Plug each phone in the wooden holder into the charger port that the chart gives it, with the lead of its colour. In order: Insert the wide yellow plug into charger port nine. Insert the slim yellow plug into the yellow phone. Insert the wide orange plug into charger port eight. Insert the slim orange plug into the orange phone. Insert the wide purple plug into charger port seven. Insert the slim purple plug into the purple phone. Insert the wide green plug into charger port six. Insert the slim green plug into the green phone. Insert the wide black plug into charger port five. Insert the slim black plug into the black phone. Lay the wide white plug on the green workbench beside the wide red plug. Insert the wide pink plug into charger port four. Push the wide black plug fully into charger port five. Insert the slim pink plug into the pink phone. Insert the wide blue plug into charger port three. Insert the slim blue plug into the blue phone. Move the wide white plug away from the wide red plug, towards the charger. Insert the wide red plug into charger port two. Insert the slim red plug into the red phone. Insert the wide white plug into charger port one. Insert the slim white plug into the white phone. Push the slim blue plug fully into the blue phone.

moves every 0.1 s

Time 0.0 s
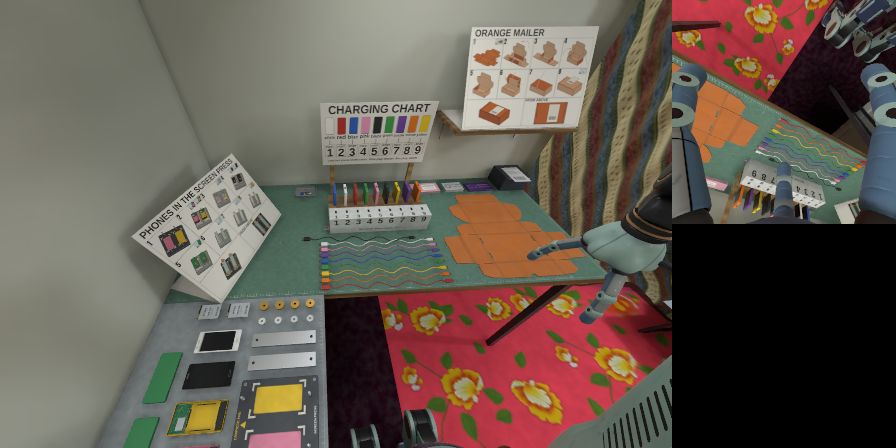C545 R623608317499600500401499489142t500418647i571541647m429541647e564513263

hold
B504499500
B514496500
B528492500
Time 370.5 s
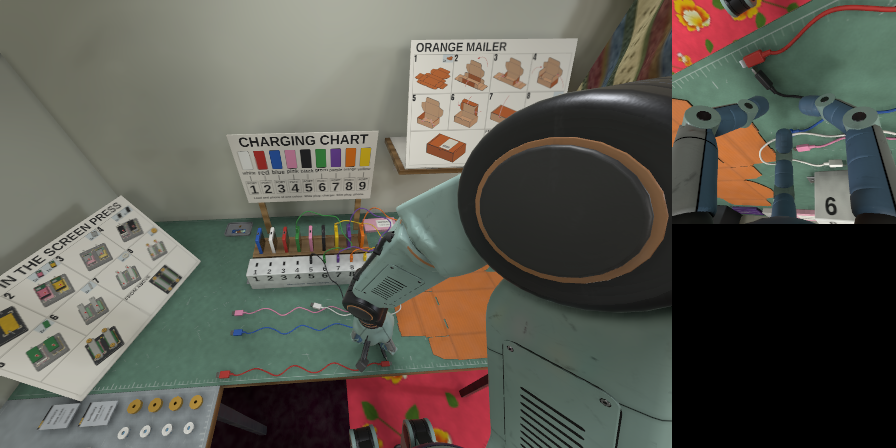C545 R528662309519598505438509578033t500475646i521512647m479512647e536520279

R504497502501537503500
R505497501501545503500
R505497501501547502500
R504498501501548501500
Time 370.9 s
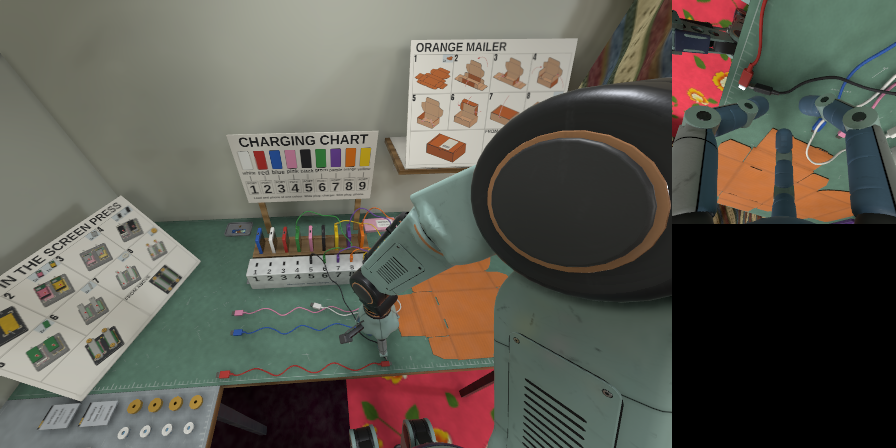C545 R529660310515599494505505600033t500475646i521512647m479512647e538520280

R504499499500548500500
R503500498499548499500
R502500497499548498500
R501501496498547496500
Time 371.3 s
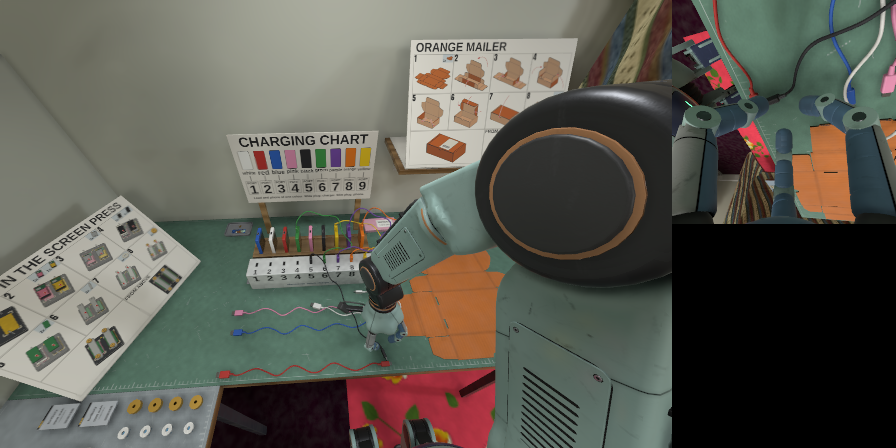C545 R530660308509598484570505571033t500475646i521512647m479512647e540521281

R501502496497546495500
R501502496497548494500
R500502496496548493500
R500502496495547492500
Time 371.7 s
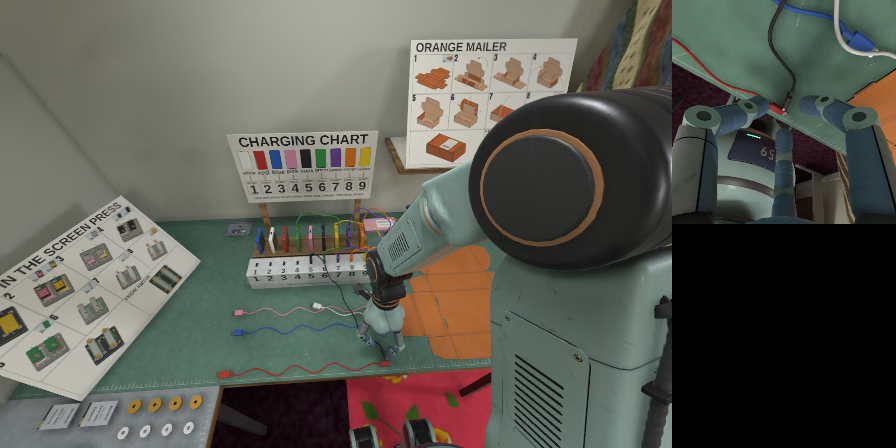C545 R530661306504596474600498506033t500475646i521512647m479512647e541523285

R500502497495547491500
R501502497495543490500
R501502497495537491500
R500502498496529492500
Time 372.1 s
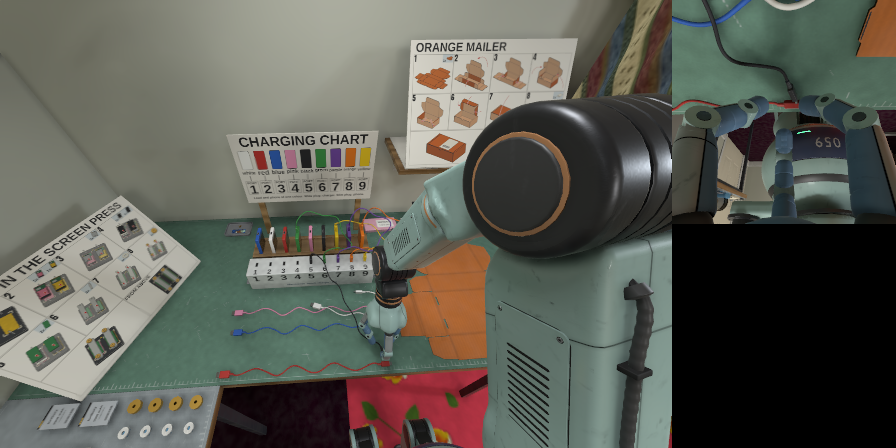C545 R530662305499594466584483448033t500475646i521512647m479512647e542525288

R500501498496520494500
R500500498498513497500
hold
R500500499500501499500
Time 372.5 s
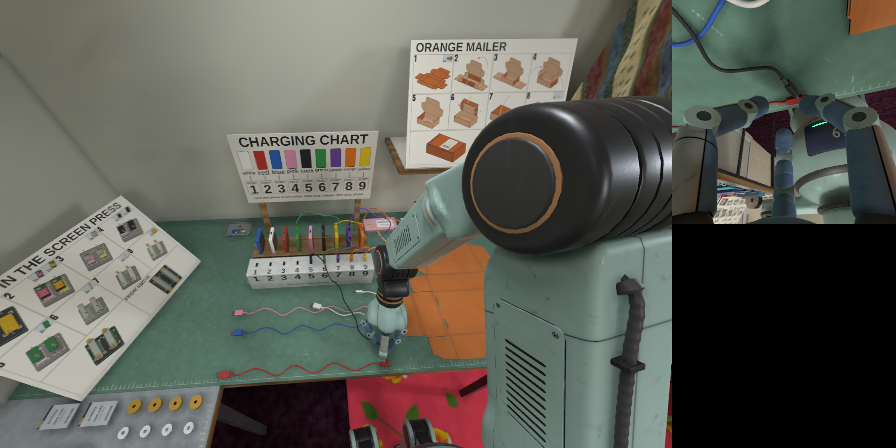C545 R530662304497593464573478436033t500475646i521512647m479512647e542525289

hold
hold
Rt500504502i502501500m503498501
hold
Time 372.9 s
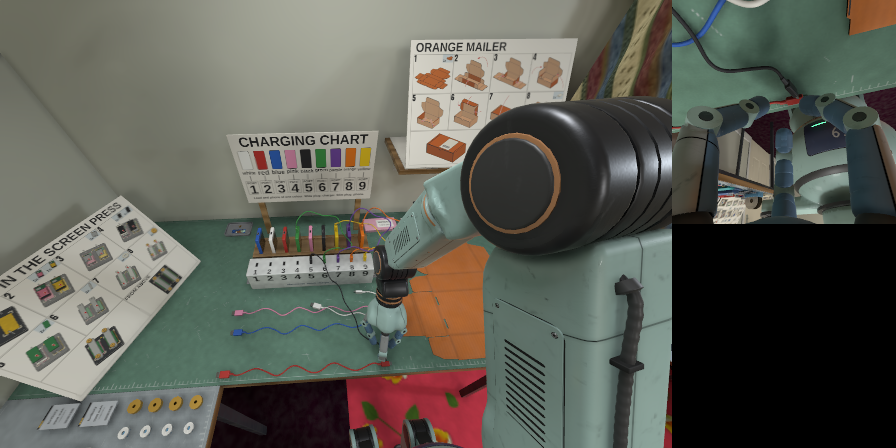C545 R530662304498593464573477436032t500476647i522512647m479512647e542526289

hold
Rt500504501m503498501
Rt500505500m503498500
Rt500506500
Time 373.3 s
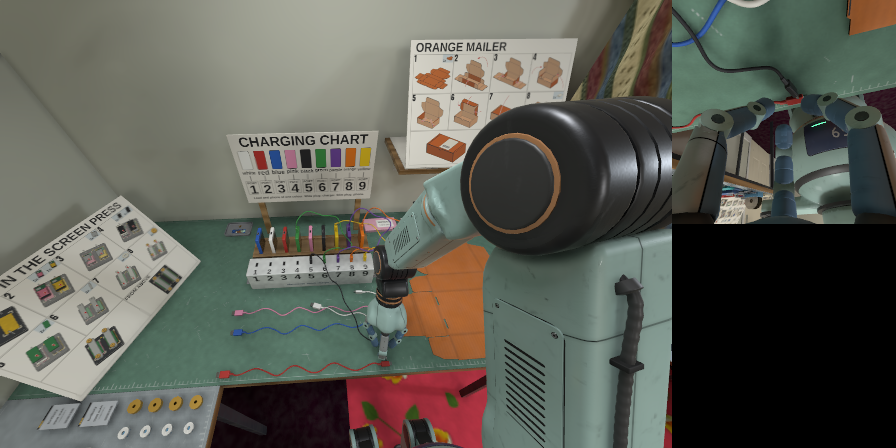C545 R530662304498593464574477436027t500481649i523513647m483510648e542526289

Rt500507499m503498500
Rt500507498m503498500
Rm503498500
Rm504498499
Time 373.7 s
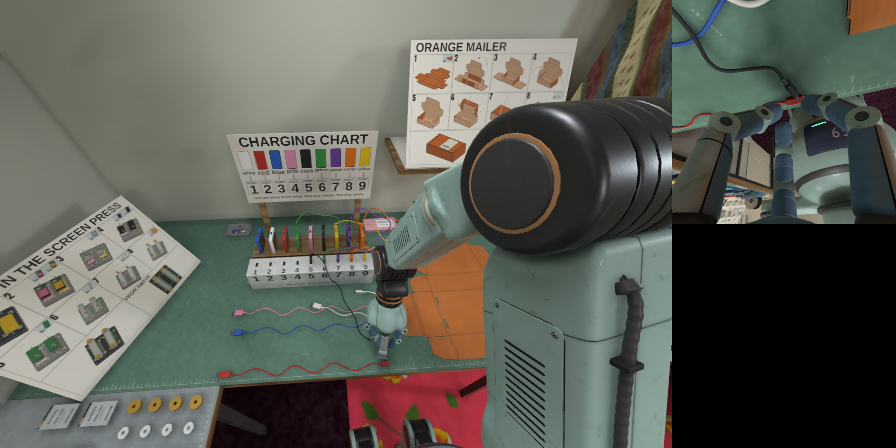C545 R530662304498593464574477436019t500490647i523513647m487507648e542526289

Rm505498499
Rm504498499
R500502500
R500510499
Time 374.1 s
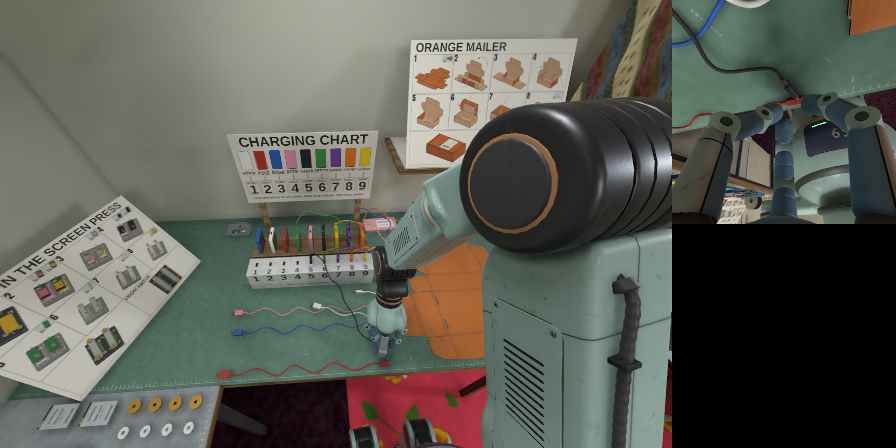C545 R530662304498593464574477436016t500490646i523513647m491506647e542526290

R500518499499500501500
R500518499
R500514500500500500500
R500509500
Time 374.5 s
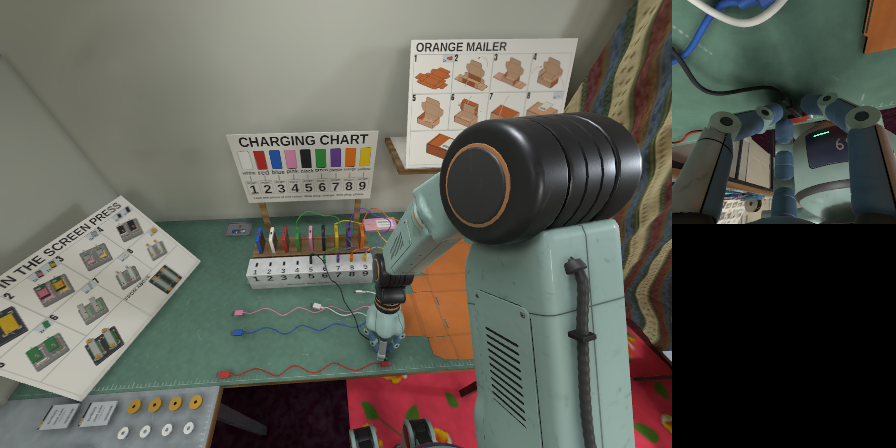C545 R530670303497593463574477436015t500490646i523513647m491505647e541530295

R500505500
hold
hold
R500499498507500501500i501499500
R500498497515499502500
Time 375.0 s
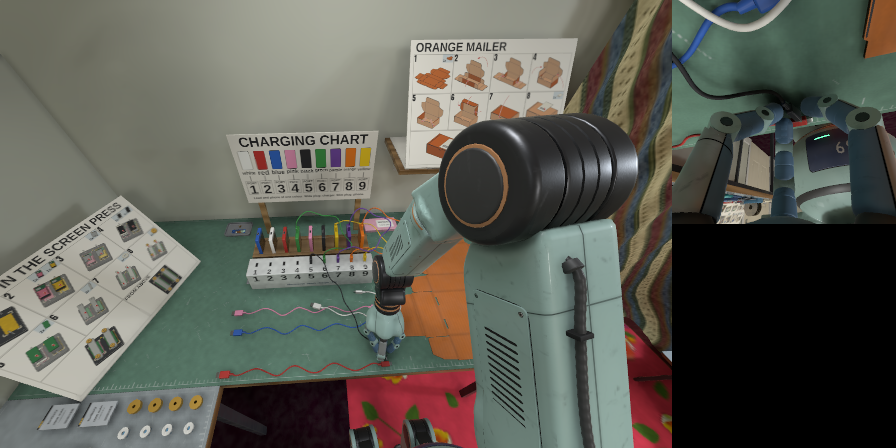C545 R530670304497593464574478436015t500490646i522514646m491505647e540530294

R501498497519499502500
R501499498518499502500
R501502499512499501500i500501500
R500504500
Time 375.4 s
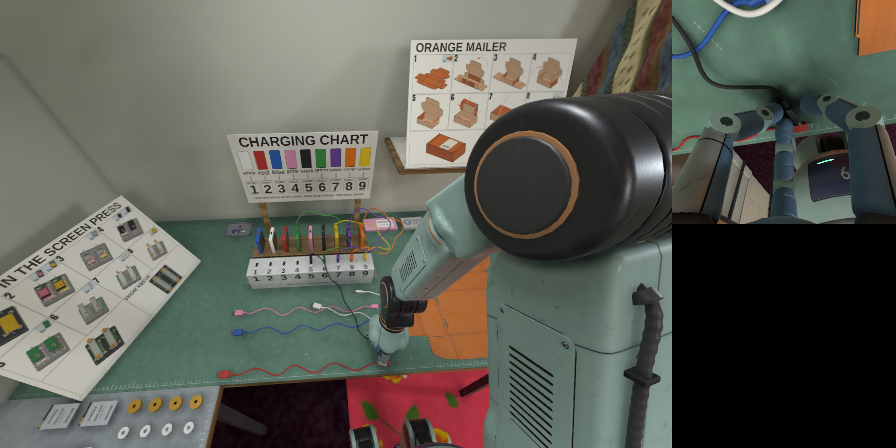C545 R531670303495599489575496434015t500490646i523513646m491505647e541524287

hold
hold
hold
Rt500504500i498498501m504497500
hold
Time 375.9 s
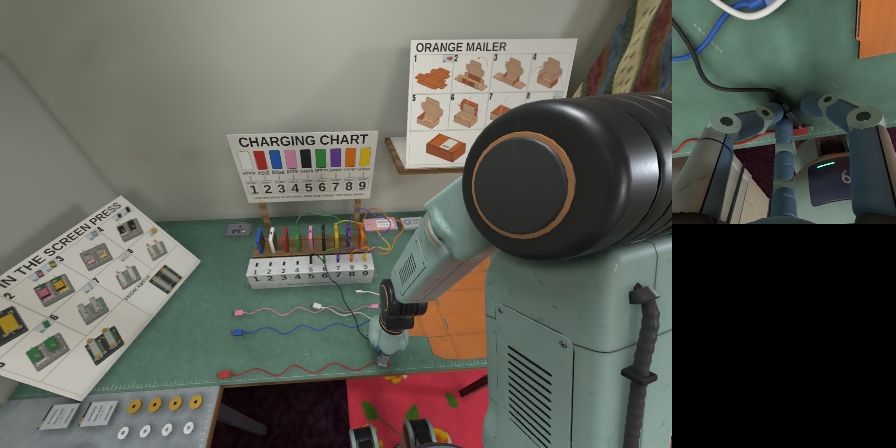C545 R531670304496600491575497434014t500491646i522514646m491505647e541524287

Rt500504500m505497500
R499502499t500504500i497497500
hold
Rt500503499i496497500
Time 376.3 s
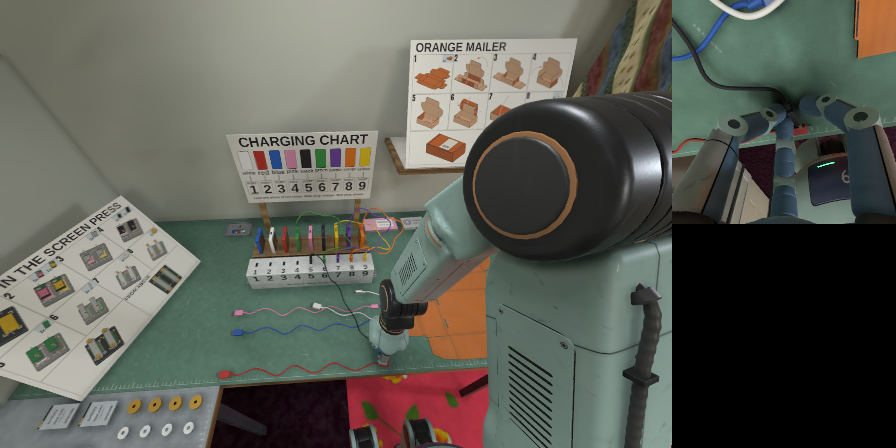C545 R531670304496600491575497434010t500493648i522513646m494504648e541524287

hold
Ri497498500
Ri496498500
hold
